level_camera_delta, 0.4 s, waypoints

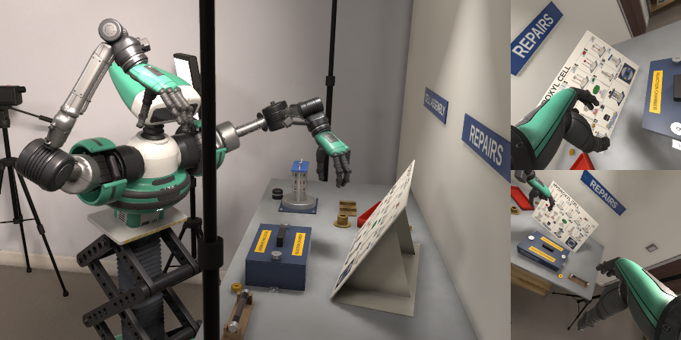R -201 206 1074, -1 100 -1, 97 0 -26, 96, tips 15 -12 123, 21 106 124, 4 106 125, -13 107 122, -28 104 102. L 224 413 1346, 6 100 -1, -57 4 82, 66, tips 15 -6 124, 24 -87 125, 7 -87 126, -10 -40 66, -21 -39 59. Base. Camera 629, 0 28 96, 100 -1 0

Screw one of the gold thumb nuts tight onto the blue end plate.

R500500500 L522518540500498500479t500491500i500510500m500510500r500500499l500500500 B500500500
